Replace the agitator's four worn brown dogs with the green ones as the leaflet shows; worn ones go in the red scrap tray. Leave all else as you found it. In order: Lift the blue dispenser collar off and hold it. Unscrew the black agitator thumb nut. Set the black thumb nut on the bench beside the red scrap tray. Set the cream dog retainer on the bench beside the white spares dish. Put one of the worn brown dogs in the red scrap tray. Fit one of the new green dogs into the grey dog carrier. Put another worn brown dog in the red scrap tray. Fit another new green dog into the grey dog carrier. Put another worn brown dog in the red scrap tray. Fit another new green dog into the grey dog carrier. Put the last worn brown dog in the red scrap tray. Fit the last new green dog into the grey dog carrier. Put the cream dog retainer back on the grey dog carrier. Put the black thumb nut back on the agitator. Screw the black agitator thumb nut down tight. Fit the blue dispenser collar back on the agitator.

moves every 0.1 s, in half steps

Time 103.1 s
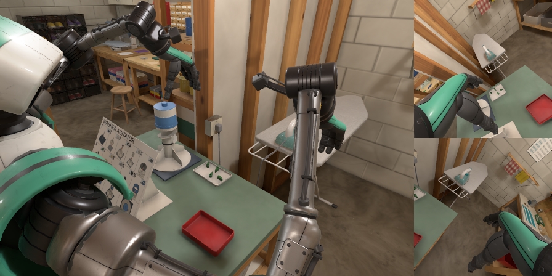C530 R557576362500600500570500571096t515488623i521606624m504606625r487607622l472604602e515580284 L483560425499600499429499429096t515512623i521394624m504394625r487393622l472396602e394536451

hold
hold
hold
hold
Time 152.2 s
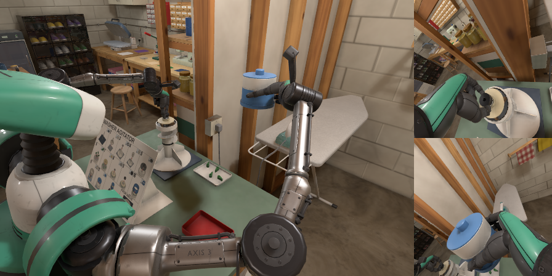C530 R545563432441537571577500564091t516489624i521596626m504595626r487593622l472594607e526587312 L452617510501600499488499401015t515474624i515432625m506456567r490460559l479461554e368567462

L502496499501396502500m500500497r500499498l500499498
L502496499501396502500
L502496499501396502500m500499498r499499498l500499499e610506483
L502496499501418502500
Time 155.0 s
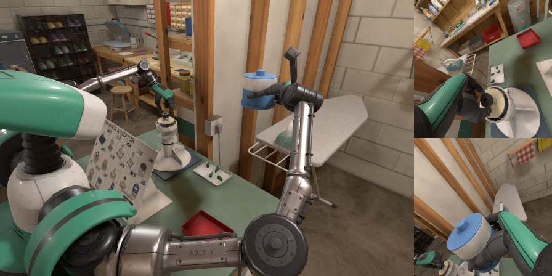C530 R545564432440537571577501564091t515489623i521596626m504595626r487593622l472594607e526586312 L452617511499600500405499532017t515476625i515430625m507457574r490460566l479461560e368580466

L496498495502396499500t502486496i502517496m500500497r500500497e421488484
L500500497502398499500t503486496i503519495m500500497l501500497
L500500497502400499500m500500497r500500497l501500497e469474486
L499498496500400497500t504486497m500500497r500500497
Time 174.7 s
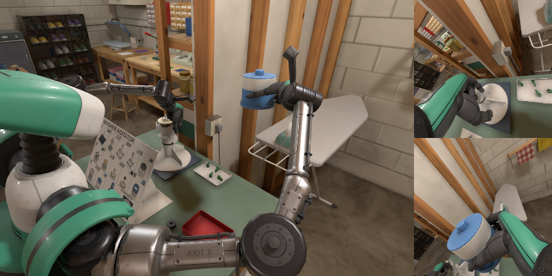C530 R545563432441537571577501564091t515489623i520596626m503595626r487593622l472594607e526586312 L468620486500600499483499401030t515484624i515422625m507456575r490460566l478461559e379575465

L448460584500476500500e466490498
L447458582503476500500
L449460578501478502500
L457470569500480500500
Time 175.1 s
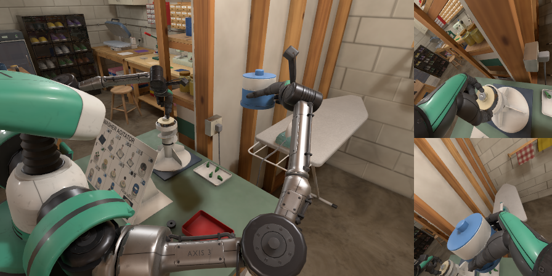C530 R545563432441537571577500564091t515489623i520596626m503595626r487593622l472594607e526586312 L457612504500600499500499400030t515484624i515422625m507456575r490460566l478461559e373574465

L465484556500484500500
L476504535
L491518514503496500500
L497516502
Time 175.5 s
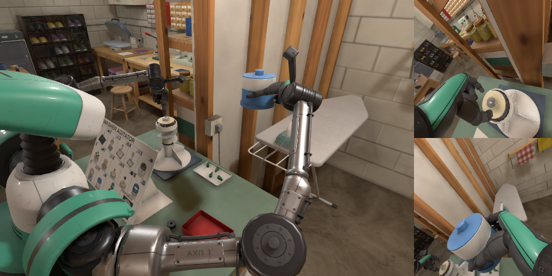C530 R544563432441537571577500564091t515489623i520596626m503595626r487593622l472594607e526586312 L453613510500600500506500400030t515484624i515422625m507456575r490460566l478461559e371575465

hold
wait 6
L500498500
hold
hold
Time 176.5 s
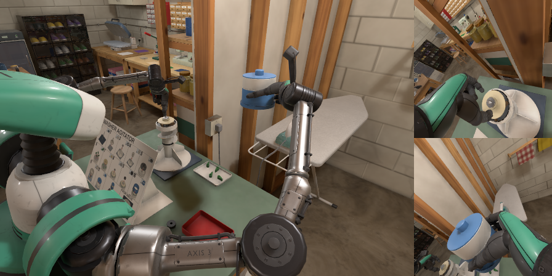C530 R545563432441537571577500564091t515489623i520596626m503595626r487593622l472594607e526586312 L453614510500600500506500400030t515484624i515422625m507456575r490460566l478461559e371575465

L499514498
L497528500
L496532501e494508502
L496528501e493504500
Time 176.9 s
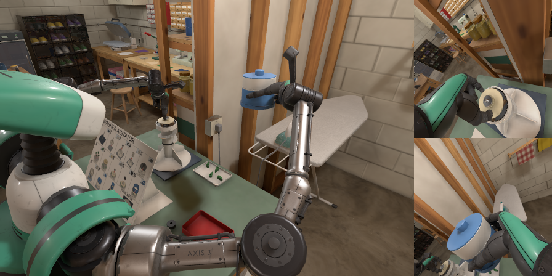C530 R545563432441537571577500564091t515489623i520596626m503595626r487593622l472594607e526586312 L452618510500600500506500400030t515484624i515422625m507456575r490460566l478461559e370577466

L497522500
L500518500
hold
hold
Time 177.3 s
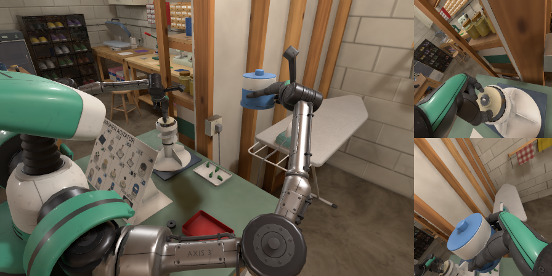C530 R545563432441537571577500564091t515489623i520596626m503595626r487593622l472594607e526586312 L452622511500600500506500400030t515484624i515422625m507456575r490460566l478461559e370578466

L499500498t500497500i500503500
Lt500495500i500505500
hold
Lt500496500i500505500
Lt500496500i500505500
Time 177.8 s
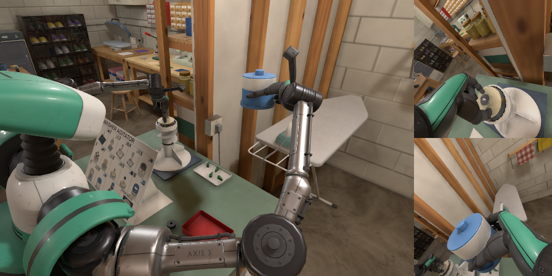C530 R545563432441537571577500564091t515489623i520596626m503595626r487593622l472594607e526586312 L452622510500600500506500400024t515480624i515427625m507456575r490460566l478461559e370578466

Li500505500
Lt500496500i500505500
Lt500496500i500501500
Lt500496500
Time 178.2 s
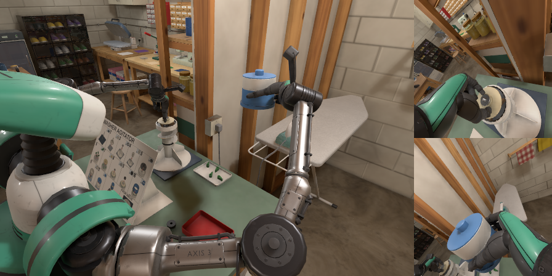C530 R545563432441537571577500564091t515489623i520596626m503595626r487593622l472594607e526586312 L452622511500600500506500400019t515477624i515431626m507456575r490460566l478461559e370577466

Lt501500500i500503500
Lt501495499i501509498m500500499r500500499l501500499
Lt501490498i502514497m500500497r500500497l501500497
Lt501486497i502516496
Lm500500497r500500497
Lt501486497i502515496m500500497r500500497l501499497
Lm500500497
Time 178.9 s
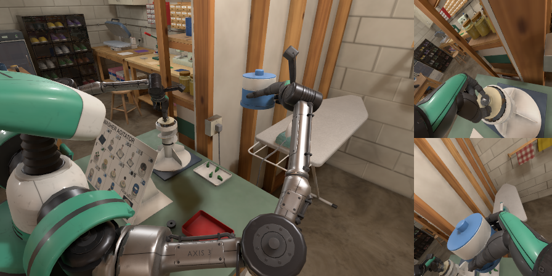C530 R545563432441537571577500564091t515489623i520596626m503595626r487593622l472594607e526586312 L452622511500600500506500400016t515475624i515433625m507456571r490460562l479461556e370578466

Lm500500497r500500497
Lm500500497r500500497l500500498
L502490499
L500478497m500500497r500499497l500500498
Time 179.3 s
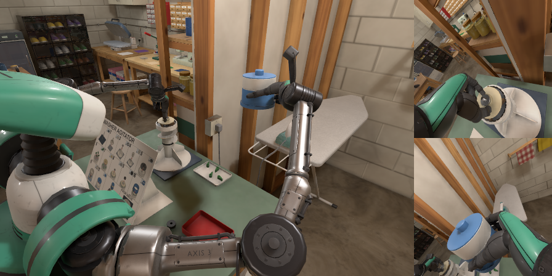C530 R545563432441537571577500564091t515489623i520596626m503595626r487593622l472594607e526586312 L452622511500600500507500400016t515475624i515433625m507456567r490460559l479460553e370577466

L499470498
L499470498m500500497l500499499
L499470498
L499470498m500499498r499499499l500499499
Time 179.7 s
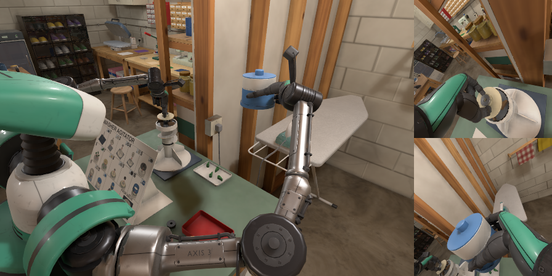C530 R545563432441537571577500564091t515489623i520596626m503595626r487593622l472594607e526586312 L452616510500600500506500400016t515475624i515433625m507456564r490459557l479459552e370576465

L502468496
L506468491500492500500
L517478470500470500500r500498499l500499500e541474492
L531492444500448500500
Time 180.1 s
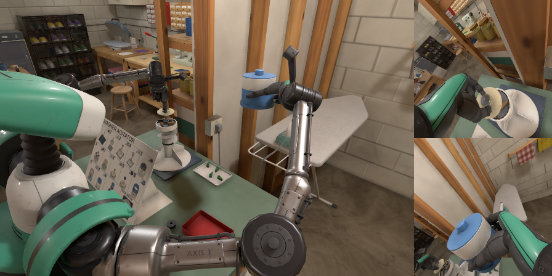C530 R544563432441537571577500564091t515489623i520596626m503595626r487593622l472594607e526586312 L453610509500600500512500401016t515475624i515433625m507455563r490459556l478459551e375572464

L541504427500432500500e592476483
L546516421500426500500e603468471
L542530426500438500500e593464463
L535546437500456500500e573470463
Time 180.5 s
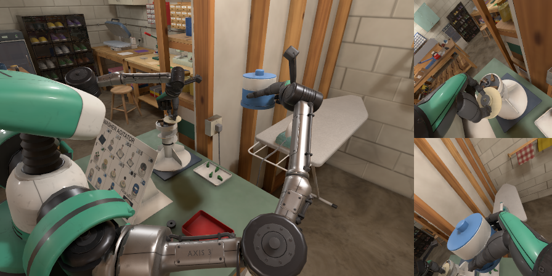C530 R545563432441537571577500564091t515489623i520596626m503595626r487593622l472594607e526586312 L462612494501600500557500418016t515475624i515433625m507455563r490457556l478458551e394566459

L527564450498478501500e552490476
L522578459498492501500e538514491
L520586463e530528500
L519586466
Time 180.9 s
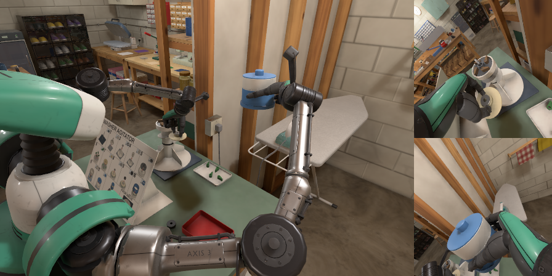C530 R545563432441537571577501564091t515489623i520596626m503595626r487593622l472594607e526586312 L469630482500600500569500428016t515475624i515433625m507455563r490457556l478458551e403567456

L521586464
L521586464
L518586464e534536495
L518586467e533534491
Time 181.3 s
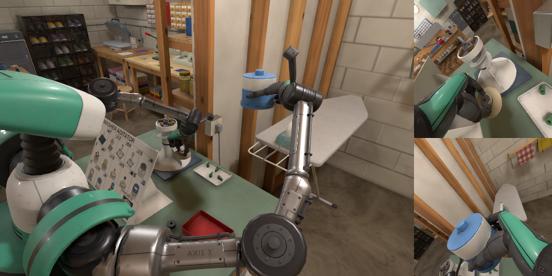C530 R545563432441537571577500564091t515489623i520596626m503595626r487593622l472594607e526586312 L473647475500600500569500428016t515475624i515433625m507455563r490457556l478458551e411576456

L517580470e528544494
L514574472e526550495
L510564480
L506554488
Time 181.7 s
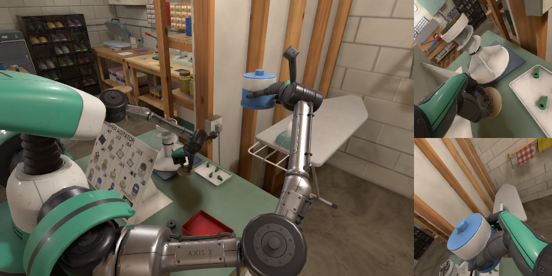C530 R545563432441537571577500564091t515489623i520596626m503595626r487593622l472594607e526586312 L477665469500600500569500428016t515475624i515433625m507455563r490457556l478458551e417585454

L501552494
L500548500
L500540500
L500532500
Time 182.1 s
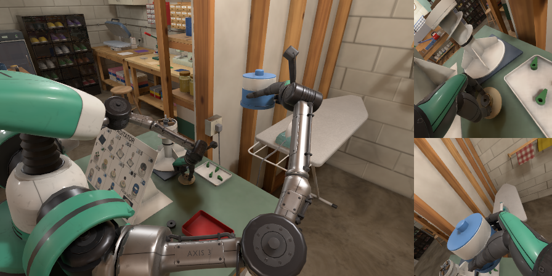C530 R545563432441537571577501564091t515489623i520596626m503595626r487593622l472594607e526586312 L477676468500600500569500428016t515475624i515433625m507455563r490457556l478458551e419592453

L499522498
L499514498t501489497i501511497
L500508500t500496499i500504499
Lt500501500i500499500
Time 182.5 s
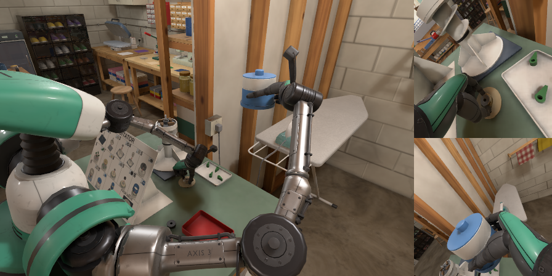C530 R545563432441537571577500564091t515489623i520596626m503595626r487593622l472594607e526586312 L477680468500600500569500428017t515476624i515433625m507455563r490457556l478458551e420594453

Lt500501500
Lt500502500i500498500
Lt500502500i500498500
Lt500506500i500494500m500500502r500501501l500501501
Lt500509500i500490500m500501506r500501502l500500503
Lt500509500i500490500r500502506l500501504
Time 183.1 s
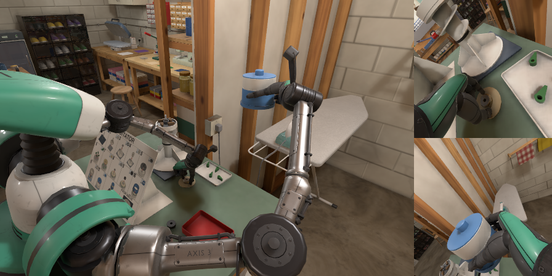C530 R545563432441537571577500564091t515489623i520596626m503595626r487593622l472594607e526586312 L477680468500600500569500428025t515481624i515426625m507456565r490458557l478459552e420594453

Lt500507500i500492500m500500506r500501504l501502506
Lt501504500i500495500m499500506r500503504
Lr500502503l500501502
Lt500497500i500501500r500500505l500501502
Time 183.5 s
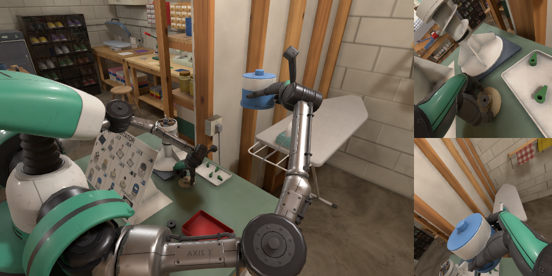C530 R545563432441537571577500564091t515489623i520596626m503595626r487593622l472594607e526586312 L477680468500600500569500428035t515487624i515419625m506456572r490460562l478461557e420594453

Lt501490499i501509499m501500500r500499502l501500501
Lt501484498i501515498m500500497r500499499l501500498
L500498500i501512499r500500497
L499482498t499504501i499496501m500500502r500500502l500500502
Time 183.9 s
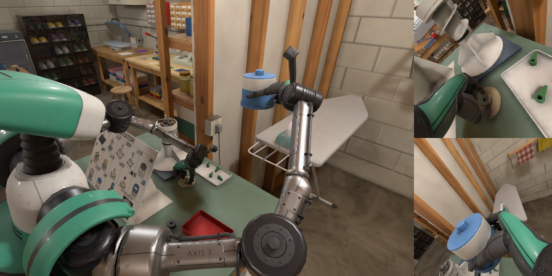C530 R545563432441537571577500564091t515489623i520596626m503595626r487593622l472594607e526586312 L477680468500600500569500428017t516475623i516430624m506456571r490460563l479461557e420594453

L499464498t499509501m500500502r500500502l500500502
L498460501t499510502i499492501m500500502r500500502
L498478501t500504500i500498500m500500501r500500501l500500501
Lt500501500
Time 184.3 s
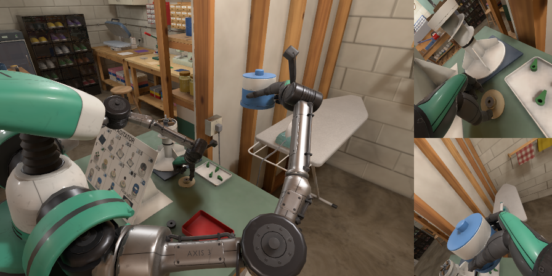C530 R544563432441537571577500564091t515489623i520596626m503595626r487593622l472594607e526586312 L477674468500600500569500428031t515485625i515422626m506456573r490460565l479461559e418591454

hold
L500494500
L498476501
L496454505502506499500t500496500i500504500
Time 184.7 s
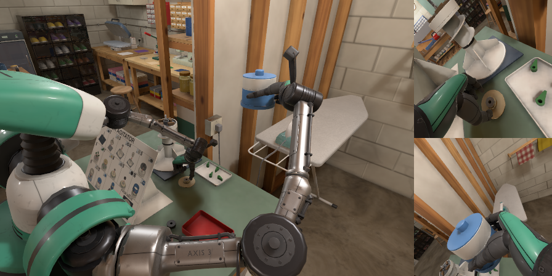C530 R545563432441537571577501564091t515489623i520596626m503595626r487593622l472594607e526586312 L477672468500600500569500428030t515484624i515422625m506456574r490460566l478461560e418590454

L492432513502524499500t500490500i500510500
L488418524500544500500t500488500i500512500
L485408534498560501500t500489500i500512500e429432525
L483402540498570501500t500495500i500506500e412430523
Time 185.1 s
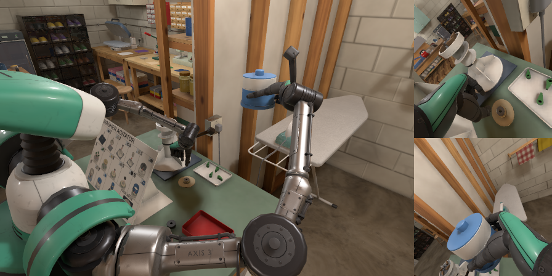C530 R545563432440537571577501564091t515489623i520596626m503595626r487593622l472594607e526586312 L475655473500600500544500410013t515473624i515434626m506456574r490460566l478461560e406578459

L479400543501574502500t500497500i500504500
L478402541501576502500t500499500
L480402540500576500500t501497499i501506499m500500499
L482402543500574500500t500498500i500501500m500500501
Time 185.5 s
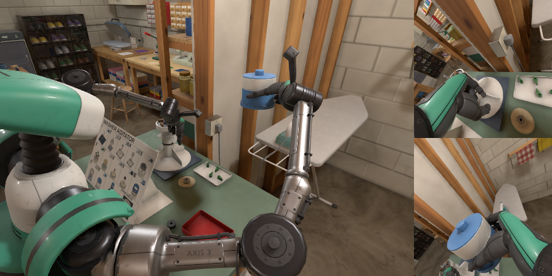C530 R545563432440537571577500564091t515489623i520596626m503595626r487593622l472594607e526586312 L471633482500600500489500401008t515470624i516438626m506456574r490460566l478461560e384569463

L481404544498576501500t500497499i500504499m499500500e407494502
L477410550498578501500t500500501i500497500m500500501e413506500
L471424562500580500500i500498500e428518501
L468444574500580500500t500500501
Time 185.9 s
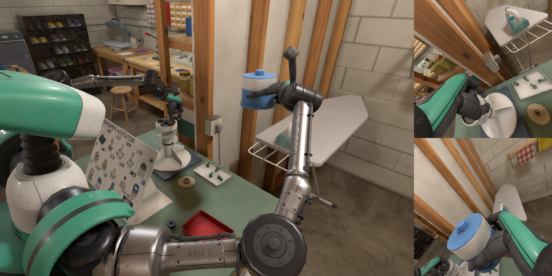C530 R545563432441537571577500564091t515489623i520596626m503595626r487593622l472594607e526586312 L466614494500600500436500423006t515469624i516439625m506456575r490460566l478461560e365570463

L463468585500578500500
L463486590500574500500
L467504580500564500500
L474518559500548500500
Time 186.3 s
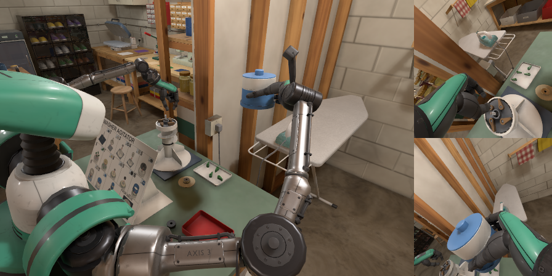C530 R544563432441537571577500564091t515489623i520596626m503595626r487593622l472594607e526586312 L458610512500600500406500467006t515468625i516438625m506456575r490460566l478461560e363577465

L486536531500526500500
L494546512
L497542502502502499500e494508502
L499530498
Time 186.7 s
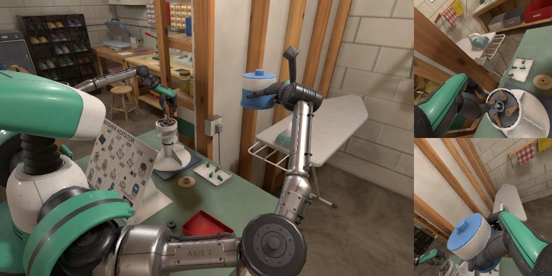C530 R545563432441537571577500564091t515489623i520596626m503595626r487593622l472594607e526586312 L456619517500600500402500478006t515468625i516438625m506456575r490460566l478461560e364581466

L499514498
L500506500
L500500500
hold
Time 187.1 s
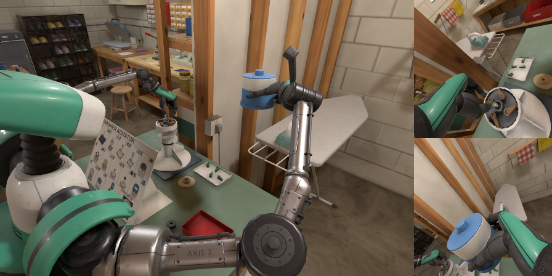C530 R545563432441537571577500564091t515489623i520596626m503595626r487593622l472594607e526586312 L456621517500600500402500478006t515468625i516438625m506456575r490460566l478461560e364581466

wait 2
L500500500
L500508503
L501516504
L500518503
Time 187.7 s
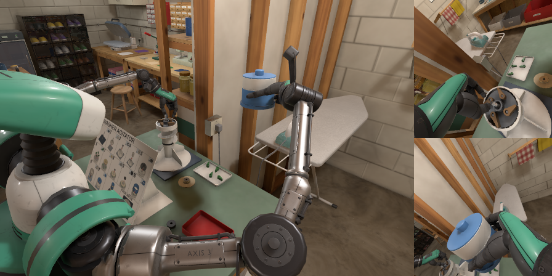C530 R545563432441537571577500564091t515489623i520596626m503595626r487593622l472594607e526586312 L456623517500600500402500478006t515468625i516438625m506456575r490460566l478461560e364582466

L498518501
L498516501
L500512500
hold
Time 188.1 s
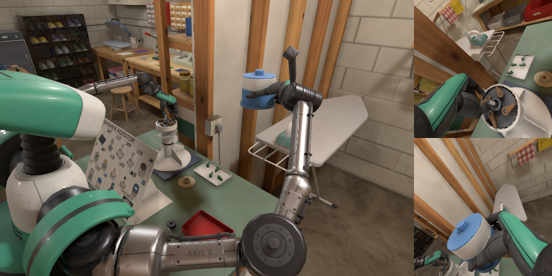C530 R545563432441537571577500564091t515489623i520596626m503595626r487593622l472594607e526586312 L456626517500600500402500478006t515468625i516438625m506456575r490460566l478461560e364583466

L499502498
Lt500496499i500501500
Lt500494499i500504500
Lt500494500
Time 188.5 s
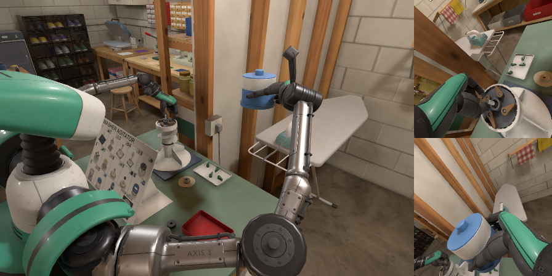C530 R545563432441537571577500564091t515489623i520596626m503595626r487593622l472594607e526586312 L456626517500600500402500478001t515464624i516440625m506456575r490460566l478461560e364583466

L500500500i500504500
Lt500499499i500502499m500500499
Lt501495498i501506498m500500497r500499498l501500498
Lt501494497r500500497
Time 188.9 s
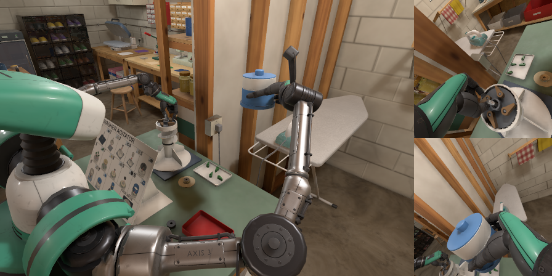C530 R545563432441537571577500564091t515489623i520596626m503595626r487593622l472594607e526586312 L456627517500600500402500478000t515464624i516442625m506456573r490460565l479461559e364583466

Lt501492498i501506498m500500497l501500497
Lt500493498m500500497r500500497
Lm500500497r500500497l500500498
Lm500500497r500500497l500500498
L500498500m500500497r500500497l500500498
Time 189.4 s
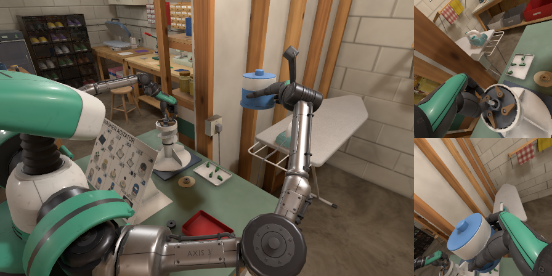C530 R545563432441537571577500564091t515489623i520596626m503595626r487593622l472594607e526586312 L456627517500600500402500478000t515463624i516442625m506456570r490460561l479461556e364583466

L500488500
L499476498m500500497r500499498l500499498
L499466498
L500458500
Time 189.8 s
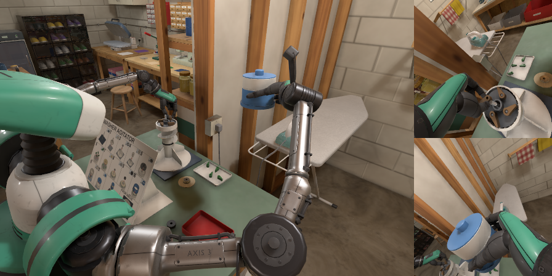C530 R545563432441537571577500564091t515489623i520596626m503595626r487593622l472594607e526586312 L456622517500600500402500478000t515463624i516442625m507456566r490459559l479460553e364582466

L500448497m500500498r499499499l500499499
L502444493
L514462472501500502500e505480496
L528486447e499482496
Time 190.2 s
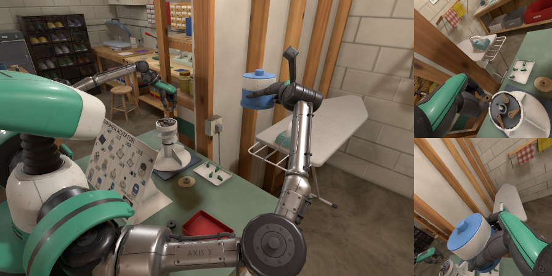C530 R545563432441537571577500564091t515489623i520596626m503595626r487593622l472594607e526586312 L458612515500600500402500478000t515463624i516442625m507456564r490458558l478459552e365578466

L541508427e498488497
L545526417
L548530414
L547532413
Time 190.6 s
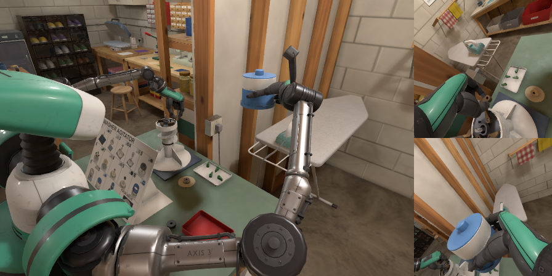C530 R545563432441537571577500564091t515489623i520596626m503595626r487593622l472594607e526586312 L467617498499600501402500478000t515463624i516442625m507456564r490458558l478459552e366577465

L549530411499498498500
L549530411e524490499
L549530411e533484498
L549530411e540486497
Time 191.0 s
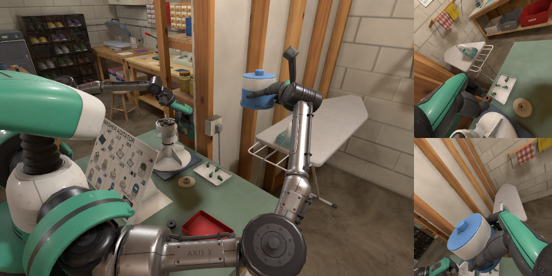C530 R545563432441537571577501564091t515489623i520596626m503595626r487593622l472594607e526586312 L479623479500600500403500477000t515463624i516442625m507456564r490458558l478459552e371575465

L549530411e549486496
L547532413e551488495
L547532413e556486491
L544534412
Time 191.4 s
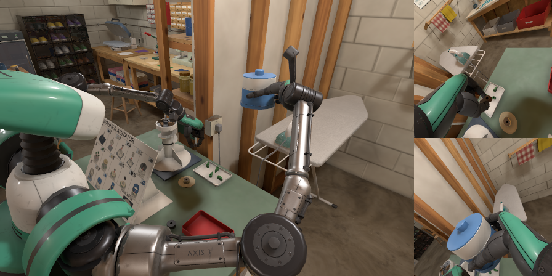C530 R545563432441537571577500564091t515489623i520596626m503595626r487593622l472594607e526586312 L490630460500600500403500478000t515463624i516442625m507456564r490458558l478459552e382572464

L540534410
L533536408
L526540408
L519544408502498499500e557496480
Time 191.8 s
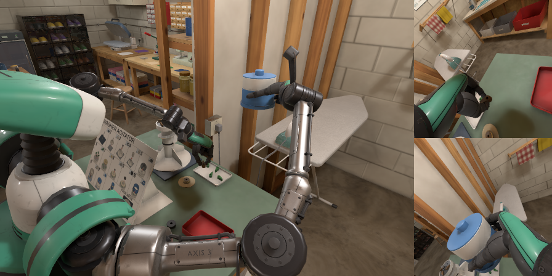C530 R545563432441537571577500564091t515489623i520596626m503595626r487593622l472594607e526586312 L498639440499600500403499478000t515463624i516442625m507456564r490458558l478459552e395572461

L513548408e554498479
L508550407e556506478
L502552409e553516481
L500552410e555518477
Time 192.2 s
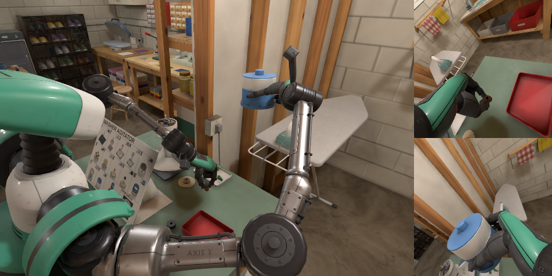C530 R545563432441537571577500564091t515489623i520596626m503595626r487593622l472594607e526586312 L500650420500600500403500477000t515463624i516442625m507456564r490458558l478459552e408573456

L500552413e558520471
Rt502535504m502488500r499496500 L499550416
L500546430499500498500
L499544448
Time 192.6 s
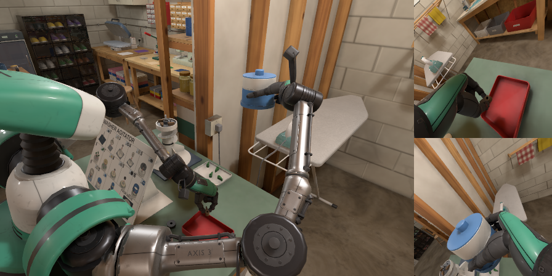C530 R545563432441537571577500564091t515489623i520596626m504595626r487593622l472594607e526586312 L500661402500600500403500477000t515463624i516442625m507456564r490458558l478459552e419578450

L498538471
L499530488
L498518497
hold
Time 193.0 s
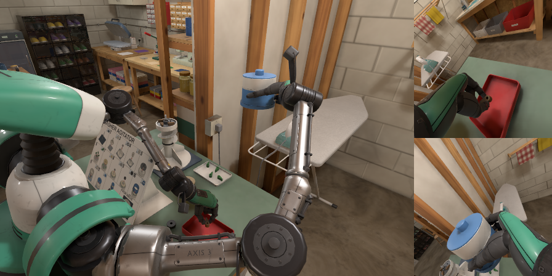C530 R545563432441537571577501564091t515489623i520596626m504595626r487593622l472594607e526586312 L500668398500600500403500477000t515463624i516442625m507456564r490458558l478459552e423583449

hold
hold
hold
Lt502493498r500499499
hold
